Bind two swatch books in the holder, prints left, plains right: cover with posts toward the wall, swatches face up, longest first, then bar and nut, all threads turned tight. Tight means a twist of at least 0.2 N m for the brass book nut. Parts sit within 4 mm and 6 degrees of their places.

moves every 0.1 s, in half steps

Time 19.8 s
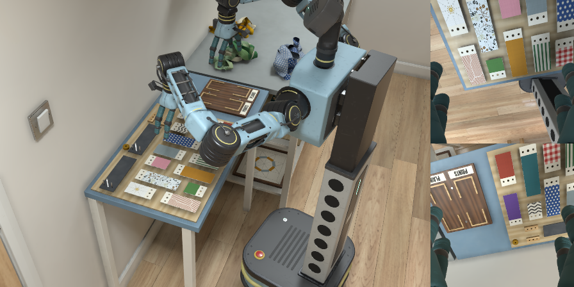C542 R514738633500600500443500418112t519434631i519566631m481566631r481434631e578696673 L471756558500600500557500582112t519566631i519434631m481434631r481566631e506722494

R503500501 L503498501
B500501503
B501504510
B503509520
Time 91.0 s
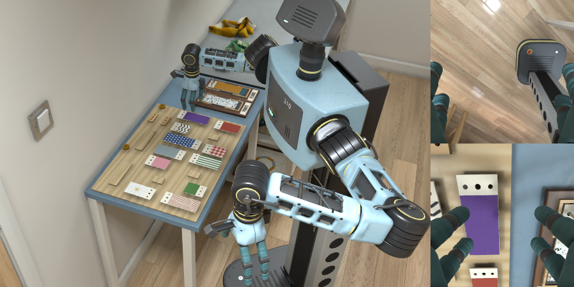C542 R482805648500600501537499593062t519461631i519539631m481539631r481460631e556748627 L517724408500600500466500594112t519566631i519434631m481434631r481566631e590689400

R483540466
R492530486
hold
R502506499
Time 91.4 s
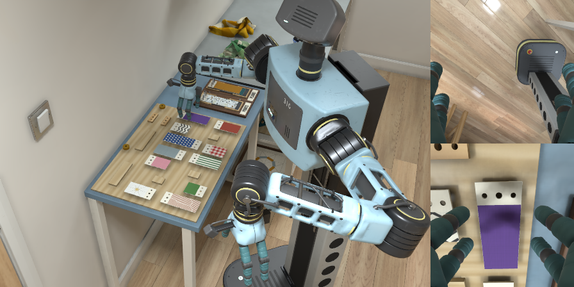C542 R480810643500600500538500593062t519461631i519539631m481539631r481460631e554750626 L517724408500600500466500594112t519566631i519434631m481434631r481566631e590689400

hold
hold
hold
R497508499i500499500m500499500r500501500
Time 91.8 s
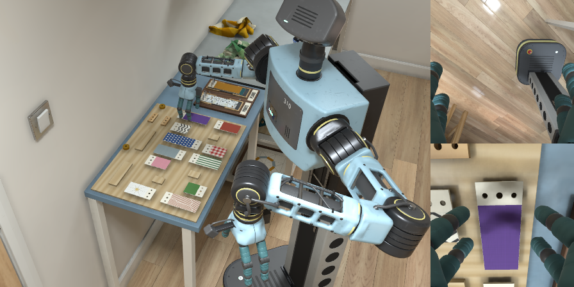C542 R480811643500600500538500593062t519461631i519539631m481539631r481460631e554750625 L517724408500600500466500594112t519566631i519434631m481434631r481566631e590689400

R495516499t500504500i500493500m500493500r500507500
R495526499t500500499i500499500m500499500r500501500
R499528498t500506499i500491499m500492499r500509499
R502526499t500500499i500501500m500501500r500499500
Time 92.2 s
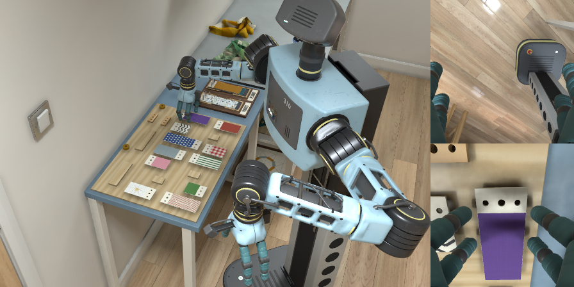C542 R479815643500600500538500593053t519464631i519534631m481534631r481466631e553751625 L517724408500600500466500594112t519566631i519434631m481434631r481566631e590689400

R502520499500500500500t500500501m500502500
hold
Rt500499500
hold
Rt500505500i500495500m500495500r500505500
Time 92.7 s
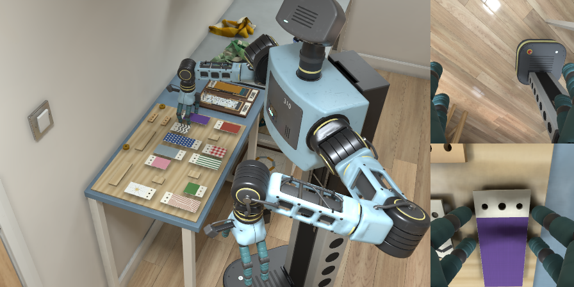C542 R479817643500600500538500593057t519463631i519536631m481537631r481463631e552752624 L517724408500600500466500594112t519566631i519434631m481434631r481566631e590689400

hold
Rt500505500m500495500r500505500
Rt500505500i500495500m500495500r500505500
Rt500505500i500495500m500499500r500505500
Rt500502500m500496500r500503500
Rt500507499i500488498m500488498r500511498
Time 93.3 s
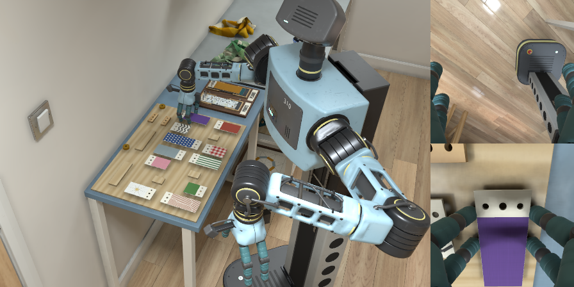C542 R479817643500600500538500593048t519469631i519533631m481533631r481469631e552752624 L517724408500600500466500594112t519566631i519434631m481434631r481566631e590689400

Rt500512497i500480495m500480495r500518496
Rt500513496i500479494m500478494r500521494
Ri500480495m500480495r500520495
hold
hold
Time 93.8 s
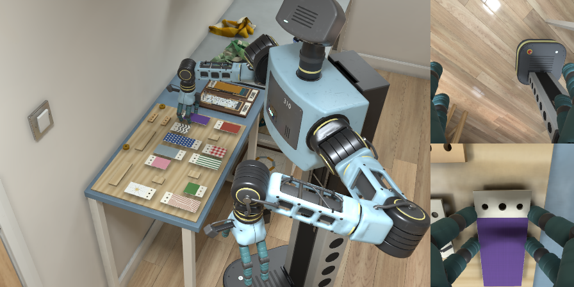C542 R479817643500600500538500593045t519470630i519531631m481531631r481469631e552752624 L517724408500600500466500594112t519566631i519434631m481434631r481566631e590689400

R503492501m500480495
R504482502
R508460509
R514444520e513480518
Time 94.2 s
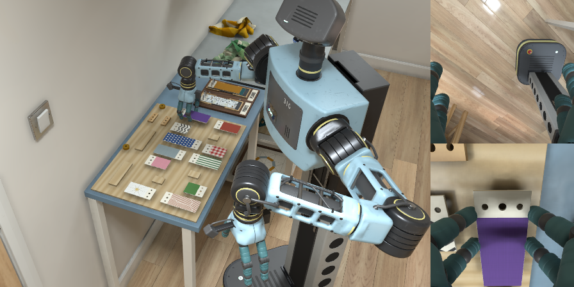C542 R479813644500600500538500593045t519470630i519531631m481531631r481469631e553751625 L517724408500600500466500594112t519566631i519434631m481434631r481566631e590689400

R527438542
R540444565
R555460593
R567478614
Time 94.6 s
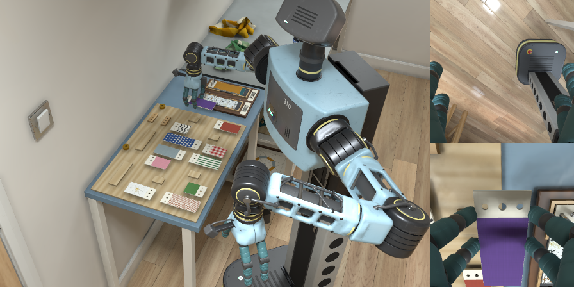C542 R486805655500600500538500593045t519470630i519531631m481531631r481469631e557747628 L517724408500600500466500594112t519566631i519434631m481434631r481566631e590690400

R575490627501498497500
R578496633
R579498634
R580500632
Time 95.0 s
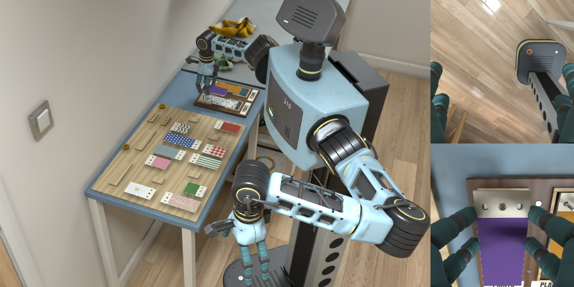C542 R499804677500600499537501593045t519470630i519531631m481531631r481469631e559743630 L517724409500600500466500594112t519566631i519434631m481434631r481566631e590690400

R573500619
R563502602
R547506577
R533510553
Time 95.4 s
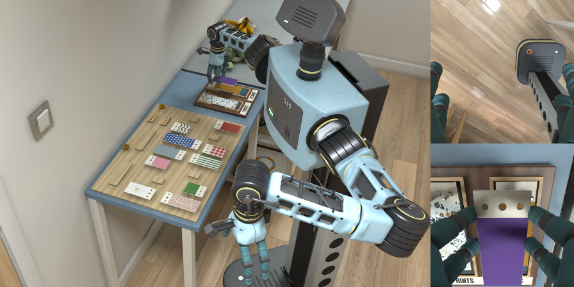C542 R509804693500600499537501593045t519470630i519531631m481531631r481469631e556739634 L517724409500600500466500594112t519566631i519434631m481434631r481566631e590690400

R517512529
R510510513
R502506503
hold
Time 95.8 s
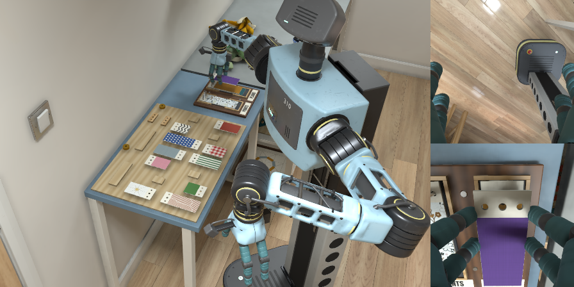C542 R511806696501600500537500593045t519470630i519531631m481531631r481469631e555738635 L517724409500600500466500594112t519566631i519434631m481434631r481566631e590690400

hold
hold
R502502499502498499500
R501506502
R501510502501498497500
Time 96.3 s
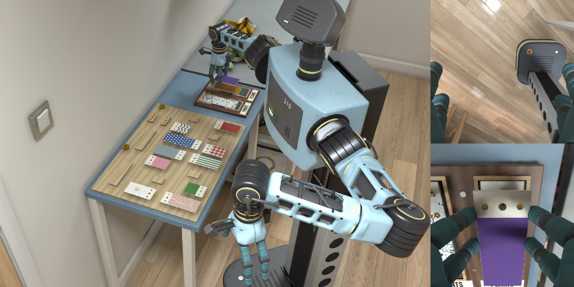C542 R511806696501600500536499593045t519470630i519531631m481531631r481469631e555738635 L517724409500600500466500594112t519566631i519434631m481434631r481566631e590690400

R500514500
hold
R502506499
hold
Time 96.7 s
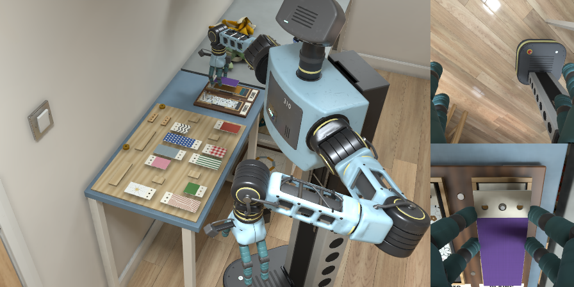C542 R510809696502600501536499593045t519470630i519531631m481531631r481469631e553739635 L517724409500600500466500594112t519566631i519434631m481434631r481566631e590690400

hold
hold
R502504499
R502510499
R500522500
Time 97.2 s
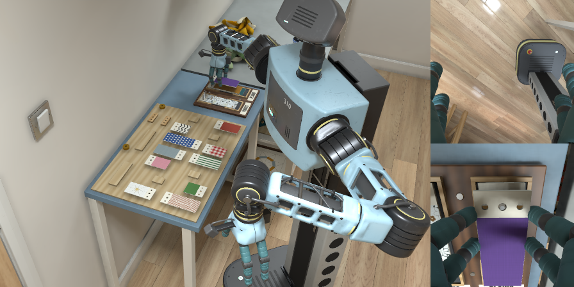C542 R511809696502600501536499593045t519470630i519531631m481531631r481469631e553739635 L517724409500600500466500594112t519566631i519434631m481434631r481566631e590690400

R500530500
R500528500
R502522499t500509499i500485497m500485497r500515497
R502512499t500503500i500495499m500495499r500505499
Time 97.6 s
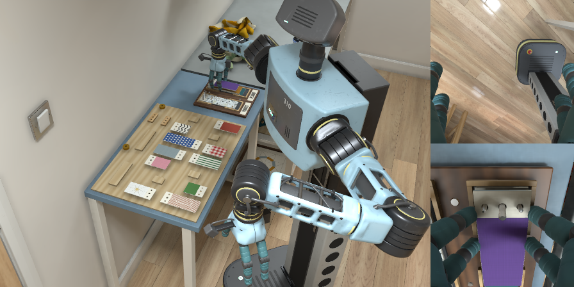C542 R511814696502600500536499593046t519470630i519531631m481531631r481469631e551740634 L517724409500600500466500594112t519566631i519434631m481434631r481566631e590690400

Rt500499500i500501500m500501500r500499500
Rt500497500i500503500m500503500r500497500
Rt500495500i500504500m500504500r500495500
hold
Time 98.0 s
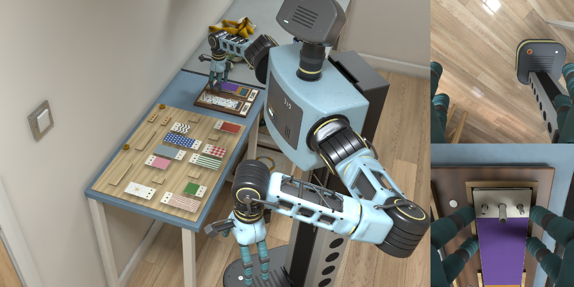C542 R511815696502600501536499593052t519466630i519534631m481534631r481466631e551741634 L517724409500600500466500594112t519566631i519434631m481434631r481566631e590690400

Ri500503500m500503500
hold
hold
Rr500499500
Rt500499500
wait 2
R502490499
R502478499t500494501i500506500m500506500r500494500e514488504
